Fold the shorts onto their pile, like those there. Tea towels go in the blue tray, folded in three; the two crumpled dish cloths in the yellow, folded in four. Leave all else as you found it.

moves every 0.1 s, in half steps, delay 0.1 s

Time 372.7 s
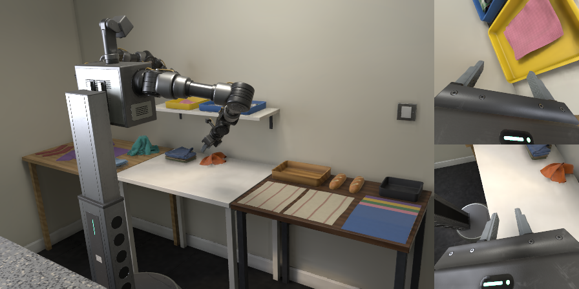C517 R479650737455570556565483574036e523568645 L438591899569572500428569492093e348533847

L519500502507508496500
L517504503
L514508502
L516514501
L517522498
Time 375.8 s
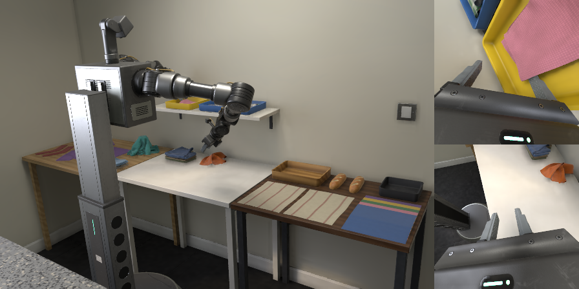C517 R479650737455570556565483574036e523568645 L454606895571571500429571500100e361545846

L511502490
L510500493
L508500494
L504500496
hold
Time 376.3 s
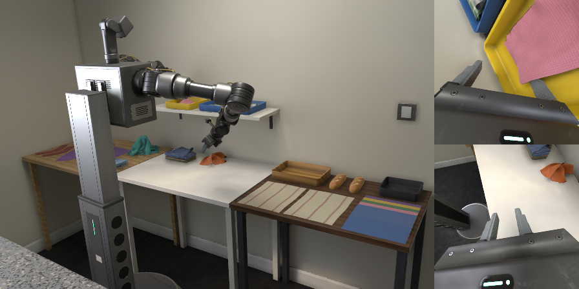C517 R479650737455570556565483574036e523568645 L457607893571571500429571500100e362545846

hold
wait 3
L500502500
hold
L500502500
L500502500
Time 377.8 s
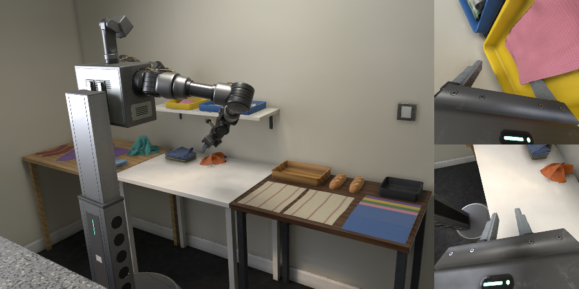C517 R479650736455570556565483574036e523568645 L457607893571571500429571500100e363546846

L503504510
L502504508
L502502508
L502502508
L505502509
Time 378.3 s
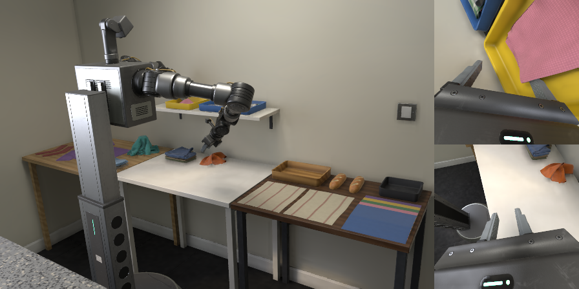C517 R479650736455570556565483574036e523568645 L458607895570571500429570500100e366547845

L503502510
L503502510
L502502508
L504502507
L503502510
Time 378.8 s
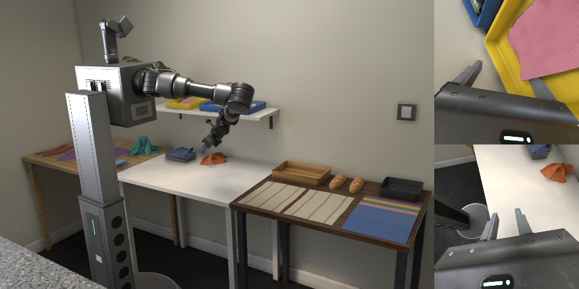C517 R479650736455570556565483574036e523568645 L458607897570571500429570500100e369548844

L503502510
L504502507
hold
L501502502
hold
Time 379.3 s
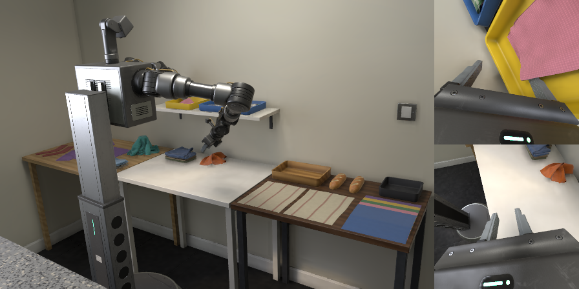C517 R479650736455570556565483574036e523568645 L459607898570571500429570500100e371549843

hold
L501500502
hold
L499498503
L499494503501500497500
L497494504
L497492504
L496494504
L494494505
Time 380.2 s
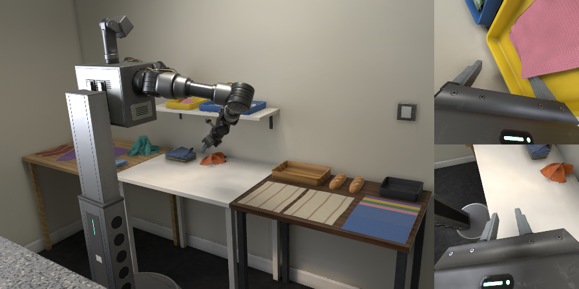C517 R479650737455570556565483574036e523568645 L458606899571570500430571500100e370549843

L489496505
L487496509
L483496511
L481496512
L483496511
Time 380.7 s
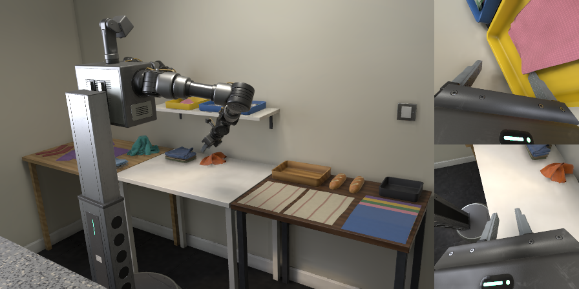C517 R479650737455570556565483574036e523568645 L456605901571570500430571500100e369548843

L487494509
L491492505
L492488502
L493484499
L491478500
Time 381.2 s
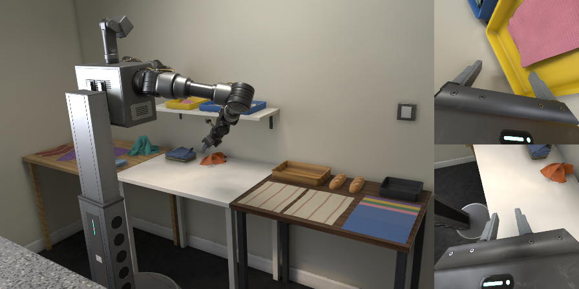C517 R479650737455570556565483574036e523568645 L453604903571570500430571500100e367547844

L490478498
L490478498
L489480496
L488480495500500500493
L481486494496498502500
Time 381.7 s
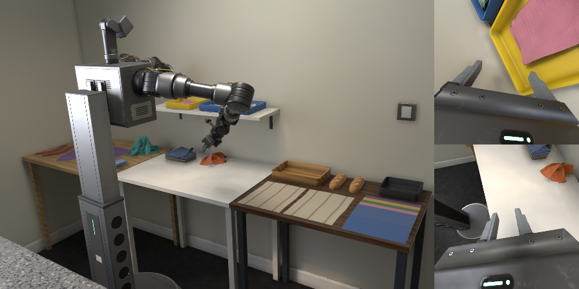C517 R479650737455570556565483574036e523568645 L451599902571570500430571500100e364543845

L476488492494494505488
L466490486490488507500
L456490480487482509494
L447492475481478512500
L443494475480476514493
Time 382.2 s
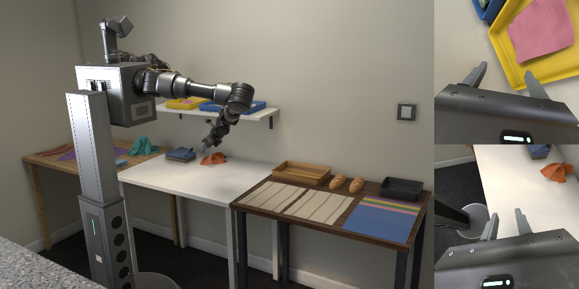C517 R479650737455570556565483574036e523568645 L444596900568573501427568491080e355537847

L442494473480474517500
L444494473480474517493
L447496475479474515500
L452496477479476513494
L461498480483482511500
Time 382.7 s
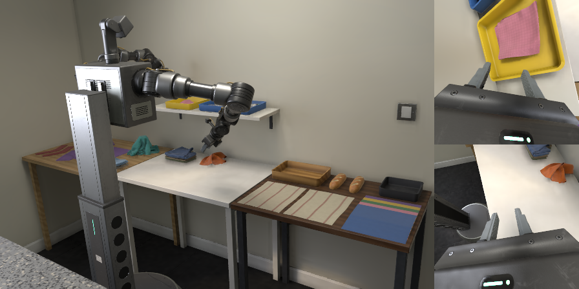C517 R479650737455570556565483574036e523568645 L430594893558581502424555464066e343531848

L470498484488486508500
L482500491
L494500496497498504500
L500500500
hold
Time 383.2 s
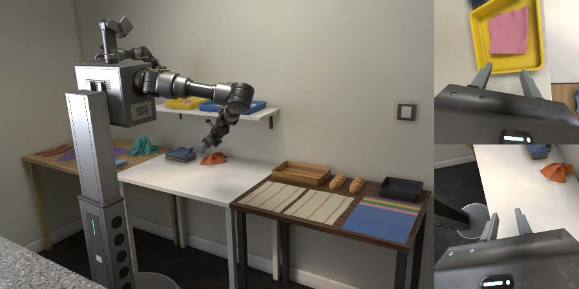C517 R479650737455570556565483574036e523568645 L424594890553585500426547451060e339529847

hold
R498500505502496495505 L493498490497500499480
R497500513504490489500 L486498480495498498500
R497498520506486486500 L478498471492498497500
R498498523507484483500 L476498465491498496500e453500501
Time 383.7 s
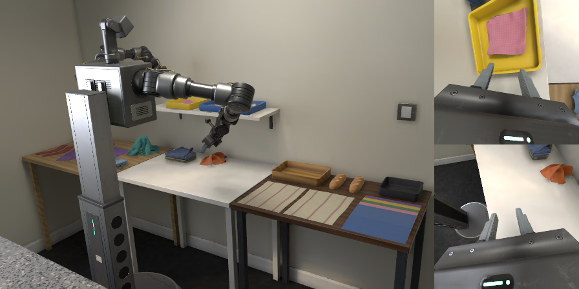C517 R479650737456570556563480575041e523568647 L423594888553585499426546451046e337529847

R500500527507482479500 L472496458489498496500e448498499
R499500530506478477500 L469496453487496496500e445502498
R498500532508476476500 L468498449487496496500
R500500536509476473500 L464498446487496496500
R498500537510476470500 L463498445485496496500
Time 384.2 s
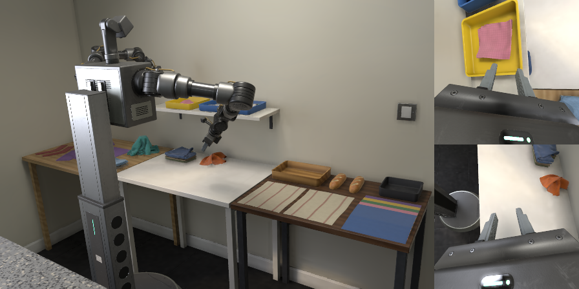C517 R479650744459575553544466583041e526569655 L416593878556582493429543444040e324530847

R498500537510474470500 L462496443484496495500
R498500537510472470500 L462496443484498495500
R499500538510472470500 L463496445484498495500
R499500538510474470500 L466498446482496496500
R501498538511474472500 L467498447482496496500
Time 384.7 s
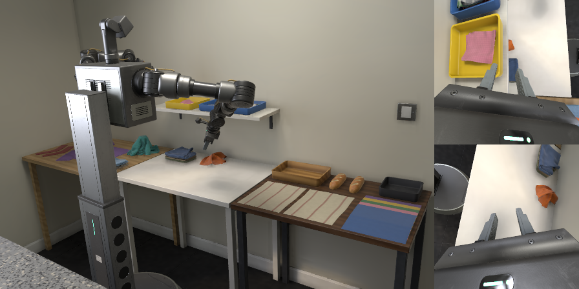C517 R478650753467579551514451586041e527569667 L407592864560579484433539437040e309534846

R500498536511476472500 L470498450484496495500
R500498531509476473505 L472498454487498496496e457510486
R500500531509476473500e500490545 L476500456487498496500
R502500530509476473500 L479502459487496496500
R500498531507476474500 L482508460486496494500
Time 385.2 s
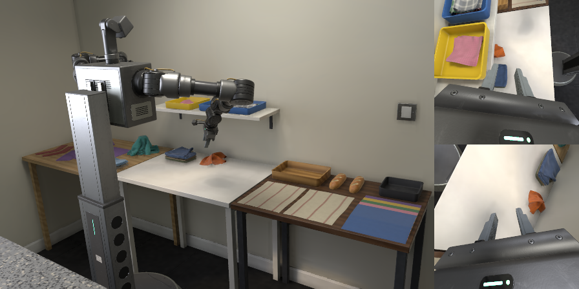C517 R479650762475582551484444581043e527568678 L400592852563574477436533430036e297537842

R501498533508476471500 L481512458486496494500
R502498535508476471500 L482516455486496494500
R499498534508476471500 L485520456486494494500
R499496534508476471500 L486524455484494495500
R501496533509474469500 L488526454484494495500
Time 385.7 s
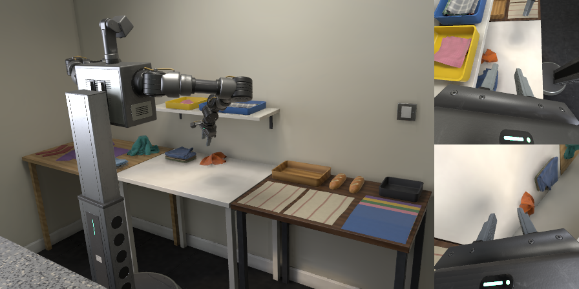C517 R479649770484584552455446571046e526567688 L396595842568567471441527424036e288543839

R502498535509474469500 L488530454486496494500
R502498535508474471500 L489530456486496494500
R501496533508474471500 L491532455486496494500
R501496533508474471500 L492532457486494494500
R500496531508476471500 L492534457486494494500
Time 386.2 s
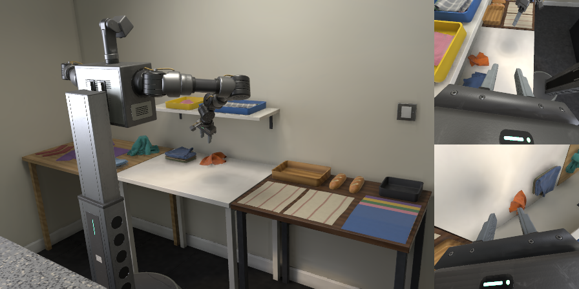C517 R479649779493583556428457555046e525566698 L393603831572560466445520419036e282550836

R499496530509478473500 L494532461486494494500
R501496529508478476500 L494532462487496496500
R502498526506480477500e492496524 L494530465488496495500
R501498524507482479500e492492524 L494528467489496496500
R498498523505484479500e493500521 L495526469491496496500
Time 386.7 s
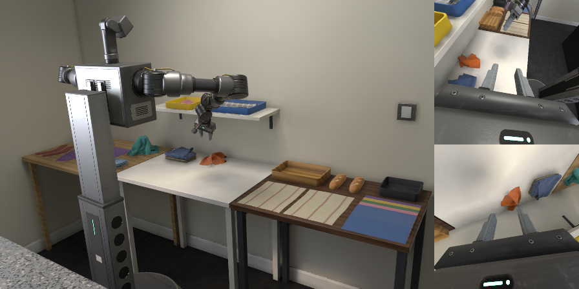C517 R479648786500580560411472536046e523566704 L391611822577553463450513414036e278554833

R499496521504484482500e494504514 L496524475491498496500
R500496518504486485500e496502511 L497520477492498497500
R500498513504490487500e496500511 L497516481494498496500
R501498511504492491500 L498512483496498497500
R501500506502494495500
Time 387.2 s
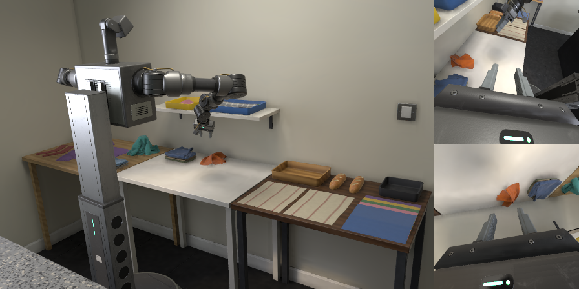C517 R479647791504577564404485524046e521566708 L391616815579547461452508412036e277557833

hold
hold
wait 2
L500500500
R500506500e500506500 L500506500e503502501
R500518500e500518500 L500518500e503514501
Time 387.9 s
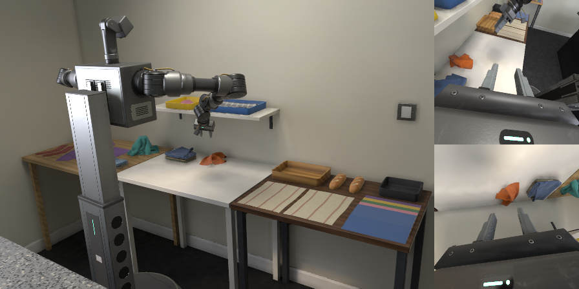C517 R479647792504577564403487521046e521566709 L390617814580547461453508412036e277558832

R500534500e500532500 L500532500e503530501
R500546500e500544500 L500546500498500501500e504540503
R500552500e500552500 L500554500e504546503
R500552500e500554500 L500554500e503550501
R500552500e500552500 L499552498e500552500
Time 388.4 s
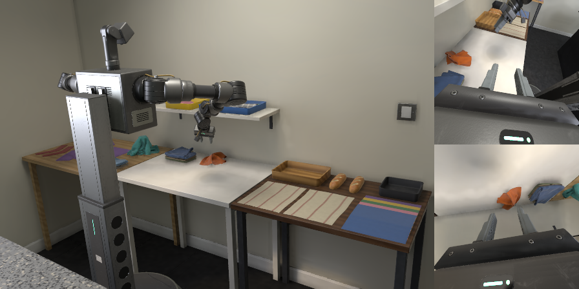C517 R479657792504577564403487521046e521574709 L390627814579547461453507412036e278565833

R500548500e500548500 L499546498e499550498
R499542498e500544500 L499542498e500544500
R499544498e500546500 L500544500e500544500
R502548499e500548500 L502548499e501548502
R502552499e500550500 L502550499e500552500
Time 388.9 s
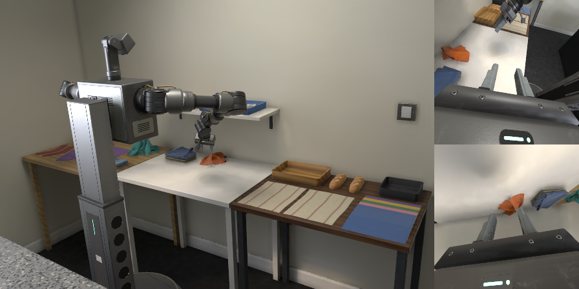C517 R479669792504577564403487521046e521586709 L390639814579547461453507412036e278577833

R500548500e500550500 L500548500e500552500
R500550500e500552500 L500550500e499550498
R500548500e500550500 L500550500e500550500
R500544500e500546500 L500544500e499548498
R500532500e501534502 L500532500e496542496
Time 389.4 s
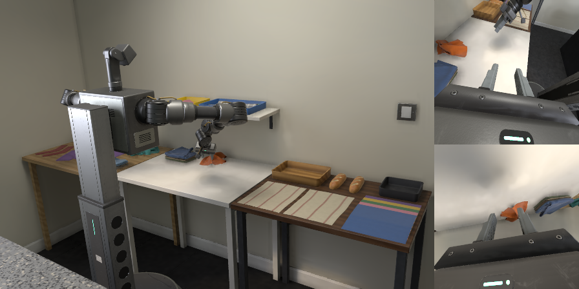C517 R479681792504577564403487521046e521599708 L390651814579547461453507412036e278589833

R500518500 L499518498e496526497
hold
hold
hold
hold
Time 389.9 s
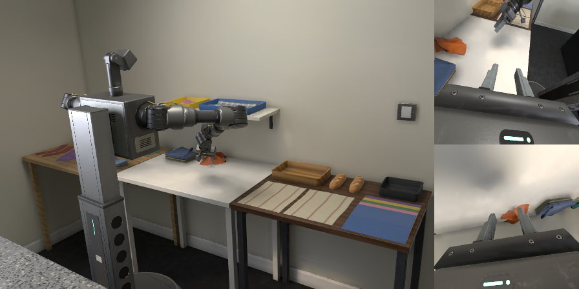C517 R479684792504577564403487521046e521603709 L390654814579547461453507412036e277595832

R499502503
R500502513501498497500
R501502529503496496500 L500500500
R503502546504494494500
R504504556505494493500
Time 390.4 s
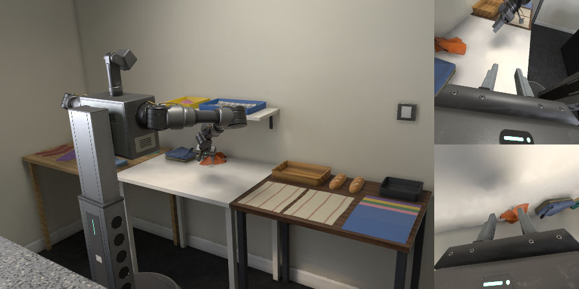C517 R479685796504576565403489519046e520604710 L390654814579547461453507412036e277595833

R504506565504492491500
R505508572504490491500
R504506574504490491500
R505506576506490490500
R504506574507492492500e470506547
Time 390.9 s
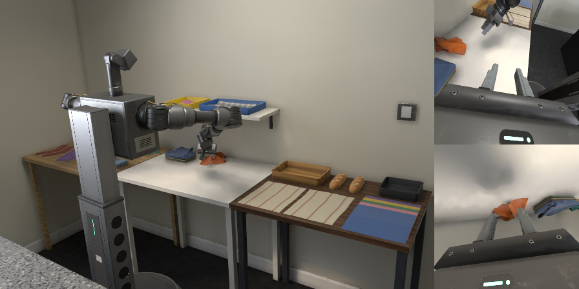C517 R480687813504573568401495511046e515606720 L390655814579547461453507412036e277595833

R504508570505492493500
R504510561
R502512553503496496500
R502516544
R502520539
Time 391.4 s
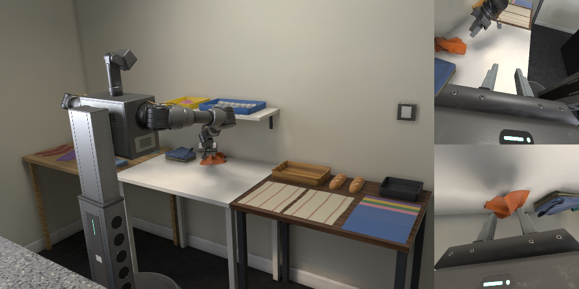C517 R481689829504571571400500506046e508608730 L390655814579547461453507412036e277595833

R502526535
R504532534
R501536529
R502532526
R502526521
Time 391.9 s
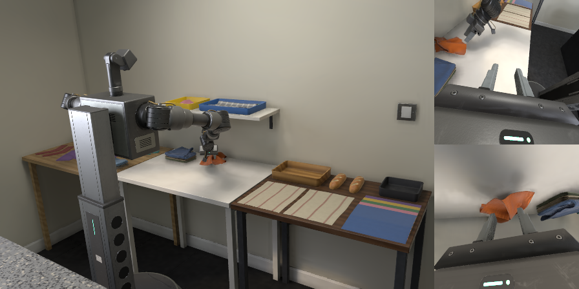C517 R482696837504571571400500506046e501614737 L390655814579547461453507412036e277595833

R501520515
R502512508
hold
R500500500
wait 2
R500504504
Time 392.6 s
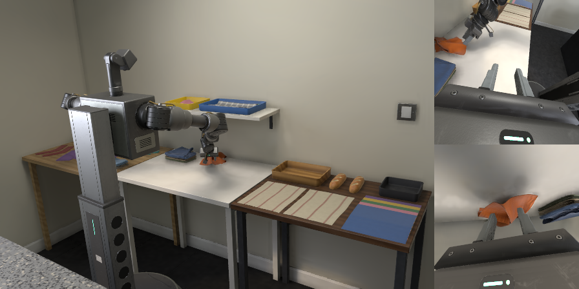C517 R482700840504570571400500506046e497618739 L390655814579547461453507412036e277595833

R500510509
R499518516
R498520519
R497522521499500498500
R497522520
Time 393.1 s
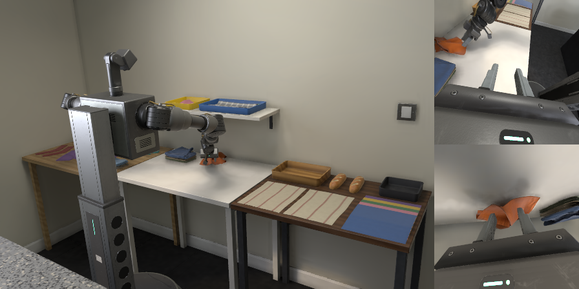C517 R482703842504570571400500506046e493620741 L390655814579547461453507412036e277595833

R497518517
R499512512
R501506506
hold
R500500500
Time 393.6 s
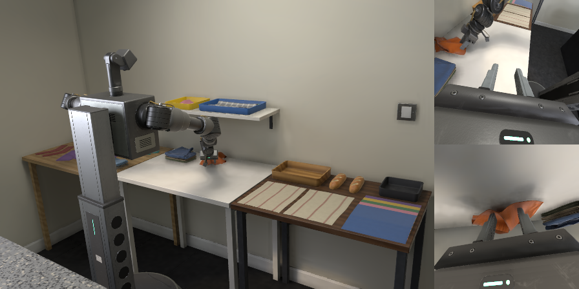C517 R481707846505571571400500506046e487623744 L390655814579547461453507412036e277595833

hold
hold
R500500500500500500487
hold
hold
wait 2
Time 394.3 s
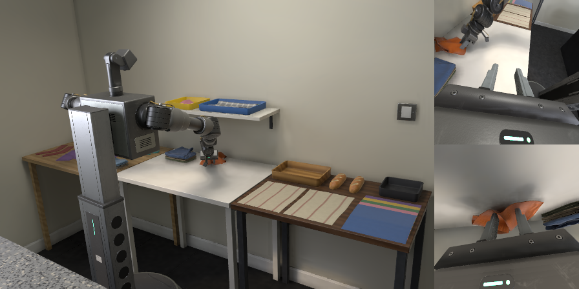C517 R481707846505571571400500506033e487624745 L390655814579547461453507412036e277595833

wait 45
R500500500500500500490
R500500500500500500490
R499500498500500500490
R499500498500500500491
hold
hold
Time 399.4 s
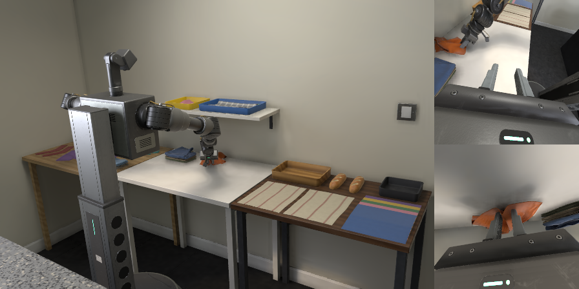C517 R481707846505571571400500506018e487624744 L390655814579547461453507412036e277595833

R500500500500500500491
hold
hold
hold
R500498500500500500495
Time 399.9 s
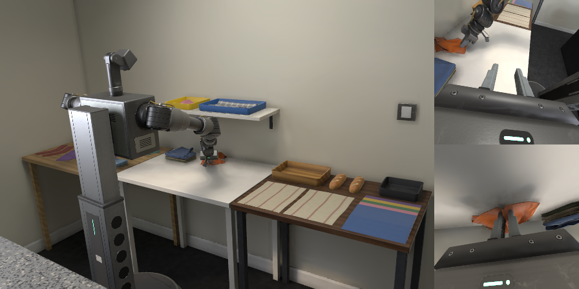C517 R481707846505571571400500506009e487624745 L390655814579547461453507412036e277595833

hold
hold
hold
hold
R500500500500500500490
hold
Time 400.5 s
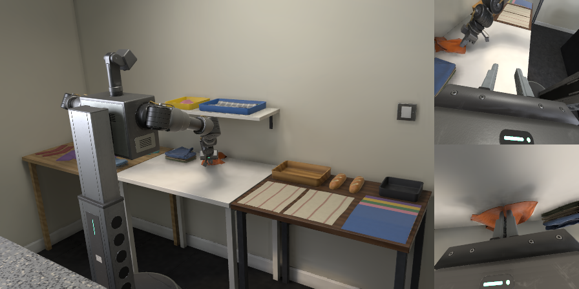C517 R481707846505571570400500506003e487624745 L390655814579547461453507412036e277595833

hold
R500494491
R500488482
R499480471
R498476465
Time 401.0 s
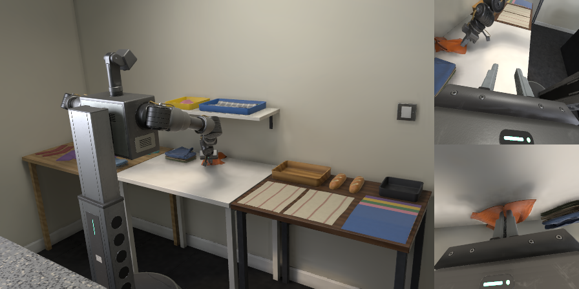C517 R481705844505571570400501506003e489622743 L390655814579547461453507412036e277595833

R496470462
R495466460
R493466459501498502500
R492466457
R489468456499502503500
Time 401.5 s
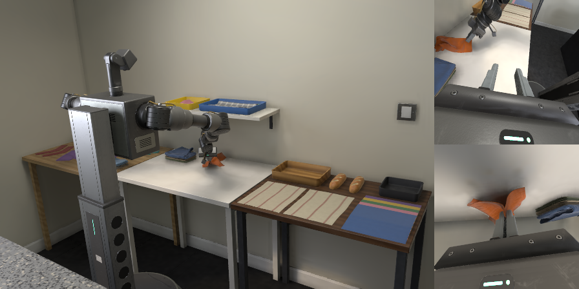C517 R480698835504570571400500506003e500616737 L390655814579547461453507412036e277595833

R486464455496504502500e529466478
R483464453495508503500e525464483
R482462451493510504500
R480460447490514507500
R479458446488518508500
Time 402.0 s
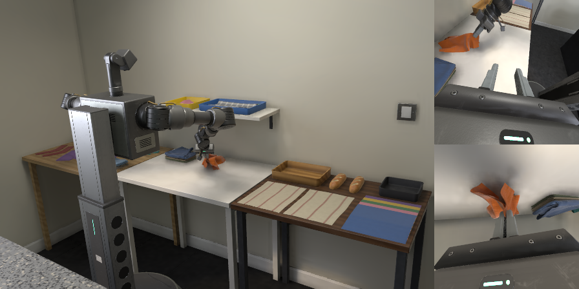C517 R476689823506573568401498512003e507609731 L390655814579547461453507412036e277595833

R478458444488520508500
R477458446487520509500
R478458448487522509500
R478458453485524510500
R478460457485522510500
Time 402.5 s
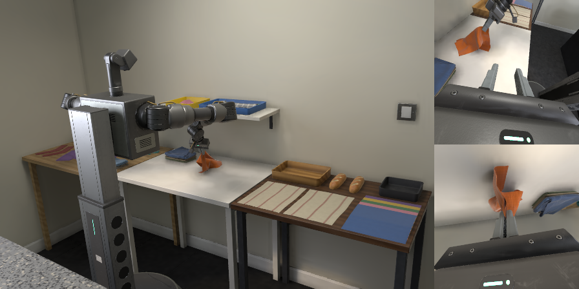C517 R471678809511580559404492528003e509601730 L390655814579547461453507412036e277595833

R479460463487522509500
R482462469488522508500
R482462473492524511500e481456521
R483462475493524513500e485454519
R484464477494524514500e487450513
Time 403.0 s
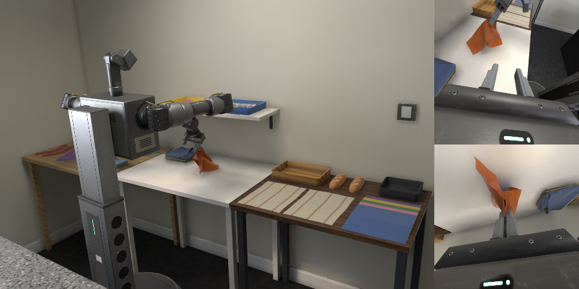C517 R466669801514586550412488547003e506591735 L390655814579547461453507412036e277595833

R482464478494524514500e484444513
R485464479494524514500e488442506
R485464479494524514500e487442505
R484464481494526514500e486438503
R484464481495526516500e485446501
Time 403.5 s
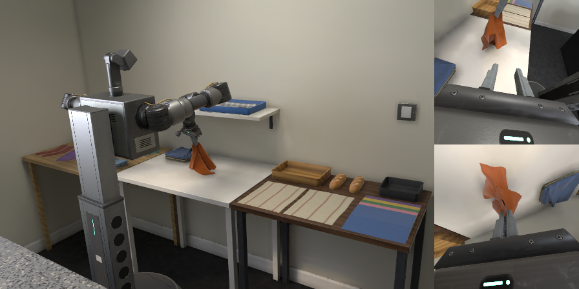C517 R462660796513590543426480564003e502578737 L390655814579547461453507412036e277595833

R484464481493526517500
R485464483493526517500e491458496
R487464484495528516500e487452496
R487464484494528514500e490456494
R487464484492526515500e495464489
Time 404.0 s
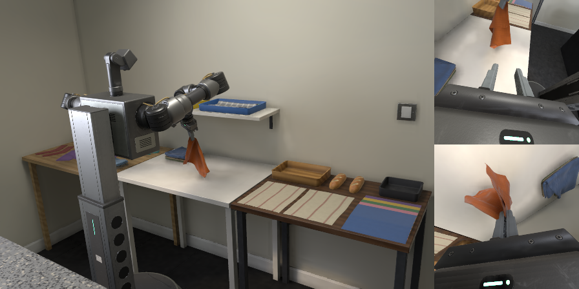C517 R459651792510593536446475580003e499565737 L390655814579547461453507412036e277595833

R487462487493526517500
R487462488495528516500
R490462489495528516500
R491462491495526516500
R489458492495528516500e496466484
